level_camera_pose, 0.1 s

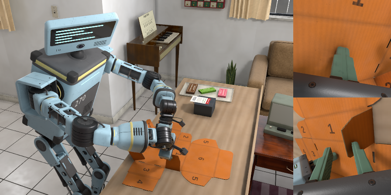R 97 855 1066, 21 81 55, -28 59 -76, 36. L 63 919 1191, -15 90 -40, -34 -43 -84, 0. Base. Camera 935, -1 47 88, 100 2 0
R524714516521581555472559424036 L516730548485590460466457416000 B500500500

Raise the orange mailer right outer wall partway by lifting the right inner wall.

R519709507518586548470552420036 L515732548484591461466458416000
